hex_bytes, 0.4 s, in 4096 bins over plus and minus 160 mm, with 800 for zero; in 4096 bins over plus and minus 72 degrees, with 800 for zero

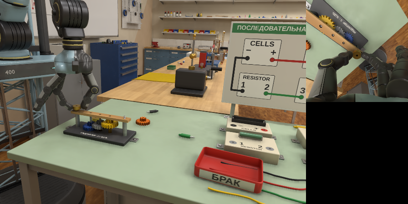R -245 233 717, -1 100 0, -95 0 -31, 23, tips 0 -24 176, 30 113 166, 0 22 178, -30 111 168. Camera 1148, 1 29 96, 100 -3 0

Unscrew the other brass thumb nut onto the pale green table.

7FB8017FE7FB7FC36AF2F8008118018007908408008008008007B882D
